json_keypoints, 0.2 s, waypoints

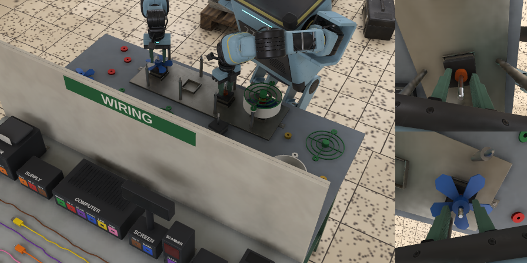R 397 -322 95, 0 0 -100, 76 -65 0, 40. L 299 -7 69, 0 0 -100, -100 8 0, 34. Base. Camera 1425 1036 1445, -47 -50 -73, -74 67 1
{"right": {"points": [396.2, -321.6, 214.6, 373.7, -302.2, 94.5, 419.4, -340.9, 94.6]}, "left": {"points": [298.9, -7.2, 189.5, 271.9, -5.0, 69.5, 325.4, -9.5, 69.4]}, "base": [0.0, 0.0, 0.000]}

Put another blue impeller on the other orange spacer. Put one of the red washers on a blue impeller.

{"right": {"points": [395.6, -324.5, 240.6, 372.9, -305.2, 120.5, 418.7, -343.9, 120.6]}, "left": {"points": [298.9, -7.2, 220.5, 271.9, -5.0, 100.5, 325.4, -9.5, 100.4]}, "base": [0.0, 0.2, 0.000]}
